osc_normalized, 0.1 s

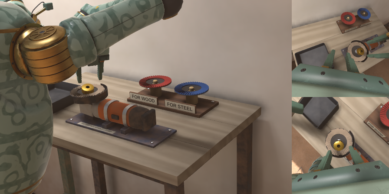R 431 4 160, 19 31 -93, 82 -58 -2, 54. L 460 149 211, 50 -36 -79, -60 -80 -2, 34. Base. Camera -576 -980 645, 74 56 -38, 58 -81 -7

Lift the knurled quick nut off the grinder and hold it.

[0.007, 0.017, -0.039, -0.004, -0.016, 0.029, 0.02, 0.000, 0.000, 0.000, 0.000, 0.000, 0.000, 0.38, 0.000, 0.000, 0.000]
